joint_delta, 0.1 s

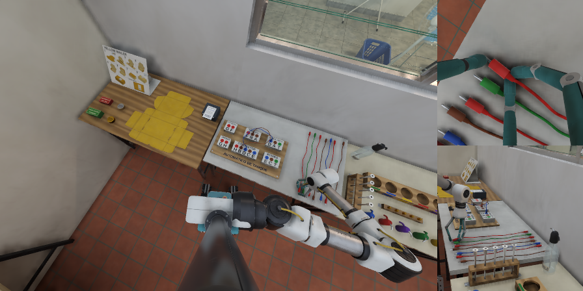R joints 76 111 -115 127 72 -62 32, 184 -559 13, -10 2 -99, 97 -22 -11, 23, tips 0 -40 200, 6 4 200, -6 3 200. Torso joints 412. Base. Camera 35 -7 1109, 36 3 -93, 8 -100 -1

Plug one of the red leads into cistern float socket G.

R498413538422614384474499t500499499i499500500m500500499 B500500500
